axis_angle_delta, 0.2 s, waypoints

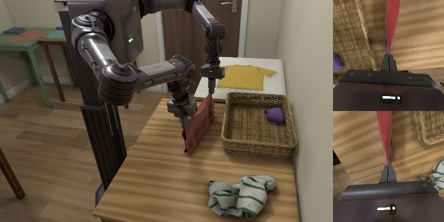R 374 -129 160, 5 13 -99, 98 -20 2, 2. L 434 170 160, 0 -15 -99, -98 19 -2, 2. Base. Camera 620 -1000 820, -29 79 -54, 95 30 -8

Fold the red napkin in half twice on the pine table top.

right position: -2.2 0.5 -0.8; rotation: -0.19 -0.98 -0.03 1.0; gripper: 0.0
left position: -2.2 0.5 -0.8; rotation: -0.20 -0.98 -0.02 0.7; gripper: 0.0
base: 0.0 0.0 0.0
